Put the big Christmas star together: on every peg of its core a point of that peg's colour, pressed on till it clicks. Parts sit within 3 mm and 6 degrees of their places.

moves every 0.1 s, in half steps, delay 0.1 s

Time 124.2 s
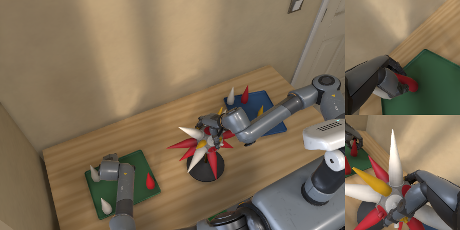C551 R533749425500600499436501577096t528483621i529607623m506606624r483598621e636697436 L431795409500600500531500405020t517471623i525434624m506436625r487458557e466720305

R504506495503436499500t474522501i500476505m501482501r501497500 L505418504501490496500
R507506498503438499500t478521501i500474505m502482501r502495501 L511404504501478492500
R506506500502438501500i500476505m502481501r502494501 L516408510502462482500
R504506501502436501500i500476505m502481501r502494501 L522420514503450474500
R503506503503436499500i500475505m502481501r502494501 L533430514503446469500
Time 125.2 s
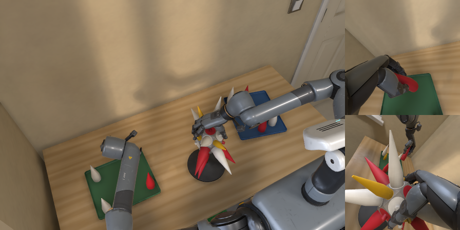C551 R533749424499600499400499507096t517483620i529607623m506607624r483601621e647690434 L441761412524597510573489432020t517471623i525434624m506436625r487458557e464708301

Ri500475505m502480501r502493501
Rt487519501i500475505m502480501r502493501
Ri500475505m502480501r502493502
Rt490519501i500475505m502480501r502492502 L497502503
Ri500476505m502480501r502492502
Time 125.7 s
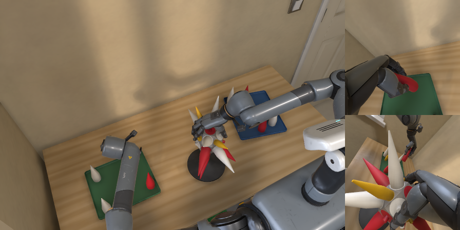C551 R533749424499600499400499505096t512483620i529606623m506607624r482602621e647690434 L441761412524597510572489432020t517471623i525434624m506436625r487458557e464708301

R501506504t493518502i500476505m502480501r502493501 L499502502
Ri500476505m502480501r502493501
Rt495518502i500476504m502480501r502493501
R502506505501486496500t496518503i500476505m501480501r502493501 L518494498502488490500
R504508506501464496500t497518503i500477504m501480501r502493501 L553484489503470475500
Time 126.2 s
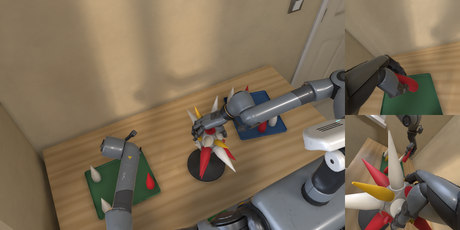C551 R533749424498600499400498502096t511483619i529605624m506607624r482602621e647690434 L441761412525596510573488433020t517471623i525434624m506436625r487458557e464708301

R505508504503448497500i500477505m501481501r501494501 L579484482503460463500
R506508500503442497500t490519502i500476504m501481501r501495501 L590492475504460455500
R507508498501438496500t485520502i500477504m501483501 L590504469501466449500
R506508496501434496500t481521502i500477505m501483501r501498500 L586514463499474444500
R505506498501434498500i500477505m502483501r501498500e466518507 L580522461496480441500e507482462
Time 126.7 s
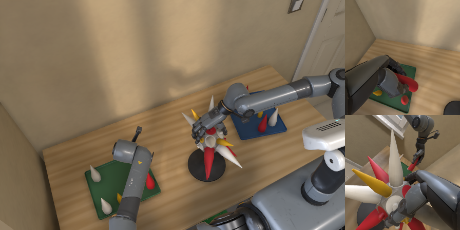C551 R534749425499600500405499468096t526482620i529606623m506605624r483597622e645689435 L461759408550583524582463457020t517471623i525434624m506436625r487458557e465706294

R504506499501434498500t479521502i501477505m502483501r501498500 L574528461494486440500
R504506501503436499500i501476505m502482501r502497500 L569534461492488440500
R502506501503440499500t483521502i501477505m502482501r502496501 L566538464490488439500
R502506501503444499500t483521502i501477505m502482501r502496501 L563538467488486438500
R502506501503446499500i501477505m502482501r502496501e451508501 L561538473490484439500t503475491m500516492r500499499
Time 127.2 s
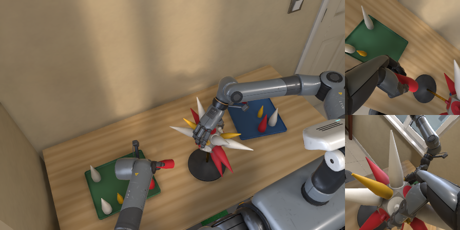C551 R534749425499600499433499425096t520482620i529606623m506606624r483599621e635694436 L485766396585542532551418474020t517471623i525434624m506437625r487458557e468707285

R502506501503448499500i501477505m502482501r502496501 L561538479492480440500
R501506503503452499500i501477505m502482501r502496501 L560536486496478441500
R501506503503454499500i501477505m502482501r502496501 L558534491500478441500
R503506503502458501500i501477505m502482501r502497500 L554532496502476441500
R502506501502462501500i501477505m502482501r502497500 L551530501504476442500
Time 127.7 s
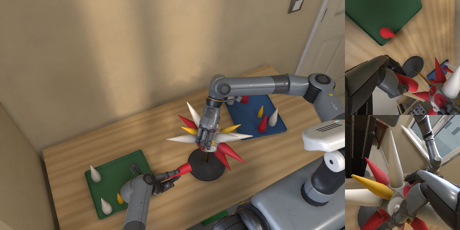C551 R534749425500600499460499408096t519482620i529606624m506606624r483599622e627696436 L500774392588498547507402483020t517471623i525434624m506437625r486457556e472719280

R502506501504466499500i501477505m502482501r502497500 L547526504508476443500
R502506501504478501500t484521502i502477504m502482501r502496501 L545524510512476443500
R500506500502496501500i502477504m502482501r502496501 L542522513514478443500
R500506500502502501500i502478504m502482501r502496501 L541520517513480445500
R497506501504500501500i502479504m502482501r502496501 L540520525512482449500
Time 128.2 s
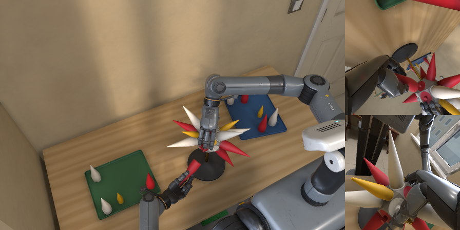C551 R535749425500600499472499404096t512482619i529604624m506606624r483601622e625697436 L513779395558447562456416469020t517471623i525434624m506437625r486457556e492746277

Rt492520502i501479504m502481501r502495501 L535520532510488459500e575566527
Rt494519502i501479504m502481501r501495501 L529516536506494477500e556548533
Rt495519502i501479504m502480501r501494501 L521510531503496491500
Rt496519502i501478504m502480501r501494501 L509504516
Ri501478504m502480501
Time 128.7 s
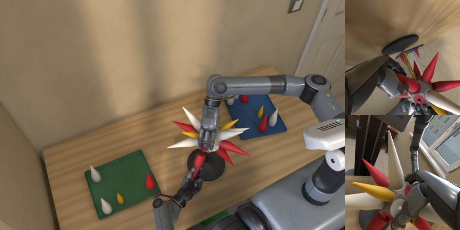C551 R535749425500600499471499404096t510483619i529605623m506607624r482602621e625696436 L521782403536430562439432459020t517471623i525434624m506437625r486457556e504757283

Rt498518503i501478504m501480501
Rt499518503i501478504m501480501
Ri501479504m501480501
Rt500518503i501479504m501480501
Rt501518503i500479504m501481501
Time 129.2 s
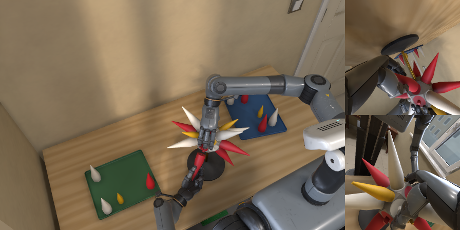C551 R535749425499600499472499404096t513482619i529604624m506606624r483601621e624696436 L521782403536430562440432459020t517471623i525434624m506437625r486457556e504757283

Ri500479504m501481501
Rt501518503i500479504m501481501
Rt501518504i500479504m501481501
Rt501518504i500479504m501481501r500495501 L499500497
Rt501519504i500479504m501481501r500495501
Rt502519504i500480504r500496501
Ri500480504r499496501
Ri500480504r499496501
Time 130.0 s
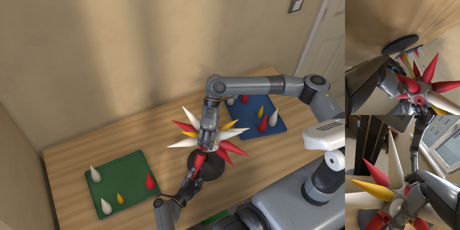C551 R535749425499600498473498404096t515481619i529604624m506605624r483600622e624697436 L521782403536430562440432459020t517471623i525434624m506437625r486457556e504757283

Ri500480504r499496501
Rt501519504i500480504r499497501 L504496501499502502500
Ri500480504r499497501 L506492502499504504500
Rt501519504i500480504r499497500 L505490504
Ri500480504r499498500 L504492506
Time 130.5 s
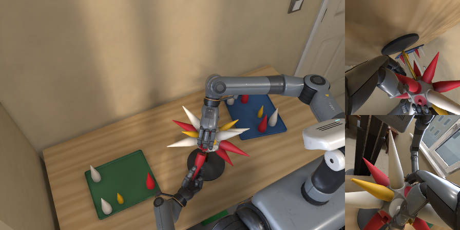C551 R534749425499600498473498404096t516481619i529604624m506605624r483600622e624697436 L521781403538431562440431460020t517471623i525434624m506437625r486457556e502757283

Rt501519504i500480504r499498500 L505492508
Ri500480504r499497501 L505492508
Rt501519504i500480504r499497501 L504492506
Ri500480504r499497501 L504492506
Rt501519504i500480504r499497500 L504492508
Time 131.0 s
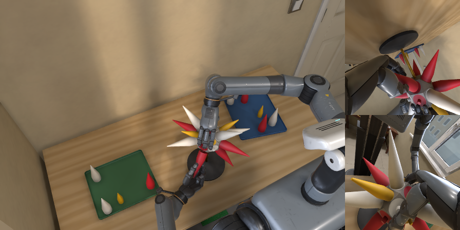C551 R534749425499600499472498404096t516481619i529604624m506605624r483600622e624697436 L523779405538431562440431460020t517471623i525434624m506437625r486457556e502757283

Ri501480504m500482501r499498500 L504490508
Ri501480504r499498500 L504490506
Ri501480504r499497501 L504492506
Ri501480504r499497501 L506490506
Ri501480504r499497500 L507488509
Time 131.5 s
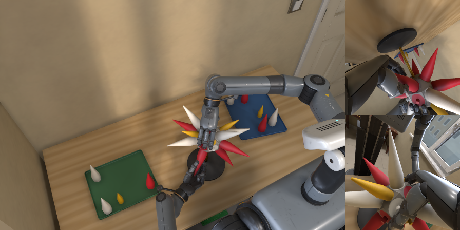C551 R534749425499600499472498404096t517481619i529604624m506605624r483599622e624697436 L523778407539432562440430460020t517471623i525434624m506437625r486457556e501757284

Ri501480504r499498500 L509484512
Ri501480504r499498500 L510482514
R502500501500500500500i501480504r499497501 L503500499500500500500
Ri501480504r499497501 Lt503473490m500513494
Ri501480504r499497500
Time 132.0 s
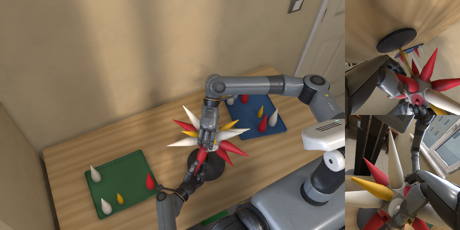C551 R534749425499600497473497404096t518481619i529604624m506605625r483599622e624697436 L523778407539432562440430460020t517471623i525434624m506437624r486457556e501756284

Rt499519504i501480504r499498500
Ri501480504r499498500
Ri501480504r499497501
Ri501480504r499497501 L503498499502502501500
Ri501480504r499497501 L501500496
Ri501481504r498498500 L501504496
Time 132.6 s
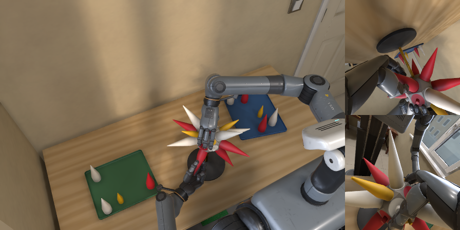C551 R534749425499600498473498404096t517481619i529604624m506605625r483599622e624697436 L523778407539432561440430461019t517471623i525434624m506437624r486457556e501756284

Rt499519504i501481504r498498500 L502504494
Ri501480504r498498500
Ri501480504r498497500
Rt499519504i501480504r498497501
Ri501480504r498497501 Lt502480494i499510497m500511496
R500500500502506501500i501481504r498497501 L501502496t501493498i500503499m500504498
R501500498502514501500i502481504r498498500 L500504494498500499500t500501500i500499500m500499500
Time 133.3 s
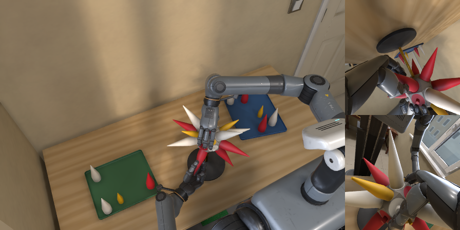C551 R534749425499600498472498404096t517481619i529604624m506605625r483599622e624697436 L523778407539431561440430460020t517472623i525434625m506437625r486457556e501757284

R500500500502524501500i502481504r498498500 L495514485492500504500t500501500i500499500m500498500
R496500499502530501500i501481503m500481501r498497501 L485526471484500509500t500502500i500499500m500497500
R494500500502536501500t506518504i501482503r498495501 L467534456478502520500t500502500i500498500m500497500
R492500499502542501500t508518505i501483503r498494501 L454534450476504532500t500505500i501494500m500493500r500501503
R491502501502546501500t511518505i501483503r498494501e540482502 L454526458486506544500t500509500i501490500m500489500r500501505
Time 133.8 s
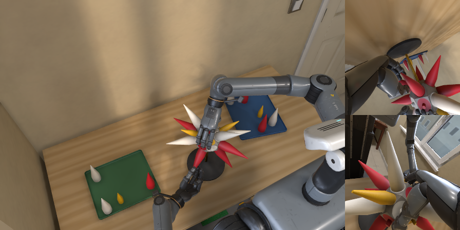C551 R535749424499600498453498412096t509483618i529602624m506606625r482602622e629697436 L519784399547445569449419471026t517475623i525431625m506434624r486457556e497751279

R495502502501548503500i501484503r497494501 L458516470501510551500t500508500i501493500r500501505
R496502505501550503500t510518505i501485503r497493501 L456504475513514553500r500501505
R497502508499548502500t508518504i501487503r497493502 L448492479521520552500m500498500r500501505
R498502510499546502500i502488502r497492502 L440478478524524551500r500501505
R498502510500546500500t509518504i502489502r497491502 L430468475525526549500r500501503e473460499
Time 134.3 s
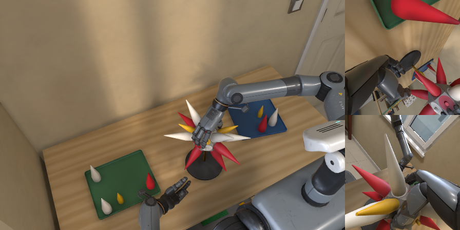C551 R533749424498600500423498437096t514483619i528599625m506605625r482604622e639692436 L505785390579473555492407465044t517483623i526423625m506423624r487459565e486738273

R501502504499542502500i502489502m499481501r497492502 L424460470520530550500
R501502504499540502500t511518504i502489502m499481501r497491502 L417452470516530549500
R500504506499536502500i501489502m499480501r497490502 L413450475514530550500
R500504506499530502500t513518504i501489502m499480501r497489502 L412450479512532549500
R502504507499514504500i501489502m499480501r497489502 L413452481510532548500
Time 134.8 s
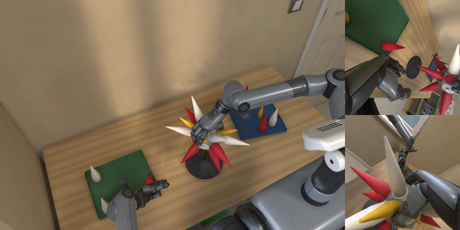C551 R533749424499600501410499456096t511484620i528599625m506606625r482606621e642689435 L482774381596508527522417449044t517483623i526423625m506423624r487460566e477725275

R502504505497500503500t510513504i501492502m499485501r498492502 L416456485511532551500
R503504503497500501500t501504502i500497501m500495501r499498501 L419460488513532552500
R506504502t494499499i500499500m500501500r500502500 L423464489516530550500
R506502500t494499498i500501500m500502499r500503499 L430470488516530550500
R506496502i500501500m500502499r500503498 L434478489518528551500
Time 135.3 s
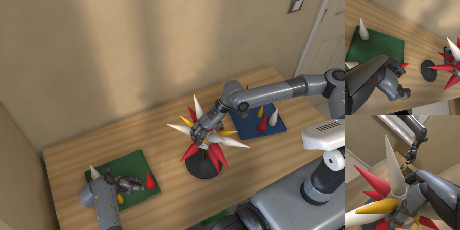C551 R533749424498600500411499455096t513481619i529601625m506608625r482607621e642690435 L459765376586552504539440430044t517483623i526423625m506423624r487460566e472716278

R503486503t498498499i500501500m500502499r500503498 L439484491520526552500e496474492
R501472503t500496498i501505498m500505497r499506497 L443490486522526552500
R500454500t503490496i502516491m500510493r499510494e505476498 L447496483521524554500
R501442496t504490495i502518490m500512492r499511493e503470497 L449504482521522554500
R501436498t504494497i502515491m500508494e503474497 L451510478516520555500
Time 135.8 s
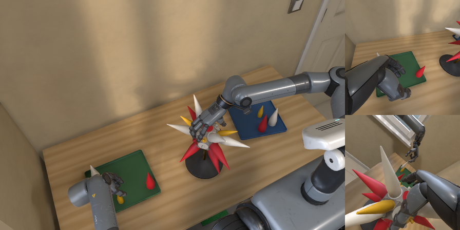C551 R533739425497600500410498456096t514473615i530614620m506618618r481617615e644685435 L442764372550587500541477412044t517483623i526423625m506423624r487460566e473711273

R501440498t502498499i501509493e503478497 L451516478511518557500
R498458499i501506495e499480497 L451520478505518557500
R499480502e498492499 L451524478499514551500
Rt501500500i500499499 L453524483497510537500
L460522488500506523500
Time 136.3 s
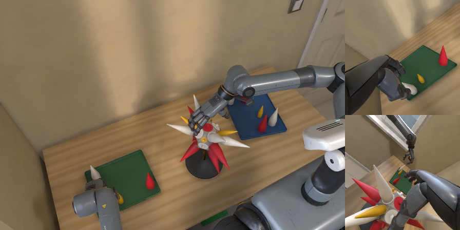C551 R533730424498600500411498455096t516471614i531622614m506621615r481621612e644682434 L427770366505600499532498405044t517483623i526423625m506423624r487460566e477709267

R500500500 L477512494500504511500
hold
hold
hold
hold
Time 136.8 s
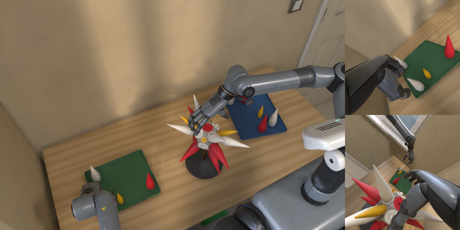C551 R533730424498600500411498455096t517471614i531620614m506621615r481621612e644682434 L424772366500600500530499405044t517483623i526423625m506423624r487460566e477710267

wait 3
Rt500501501i500500501
Rt500504502i500497503m500498502r501492503
Rt500509505i499491507m500493505r504457503
Rt500513506i499488508m500489508r506427480
Rt500512505i499488506m500488507r505433456
